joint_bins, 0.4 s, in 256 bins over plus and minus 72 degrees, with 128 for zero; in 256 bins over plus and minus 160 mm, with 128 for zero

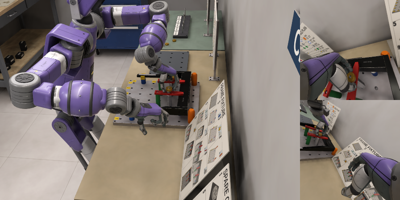R joints 86 102 -78 114 117 -39 -38, 392 -381 163, 14 10 -99, 80 57 17, 62, tips 15 8 124, 23 85 125, 6 85 126, -10 41 66. L joints 113 9 -107 113 63 -100 138, 414 -18 108, 0 -1 -100, -83 -55 0, 35, tips 15 -22 125, 23 -72 125, 7 -72 125, -10 -41 66. Torso joints 494. Base. Camera 557 -1336 924, -15 82 -55, 99 14 -6

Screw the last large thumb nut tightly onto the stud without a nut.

128 128 128 128 128 128 127 163 128 128 128 128 128 128 128 128 128 128 128 128 128 127 128 127 129 127 128 92 128 128 128 128 128 128 128 128 128 128 128 128 128 128 128 128
